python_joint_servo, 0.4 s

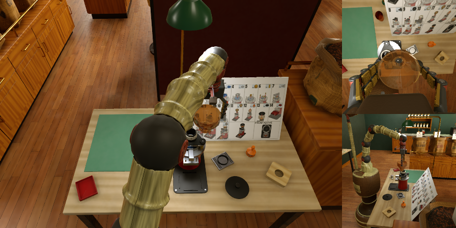R joints 82 10 17 78 -1 75 -24, 111 -586 368, -1 0 -100, -84 -54 1, 111. Torso joints 144. Base. Camera -104 21 1084, 36 -56 -75, -85 -53 -1
arm.servo_j([1.429, 0.175, 0.304, 1.354, -0.010, 1.310, -0.423])
arm.gripper.move(0.111)
torso.move(0.144)
base.move(0.000, 0.000, 0.000)

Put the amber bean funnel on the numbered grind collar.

arm.servo_j([1.341, 0.152, 0.310, 1.379, -0.001, 1.306, -0.338])
arm.gripper.move(0.099)
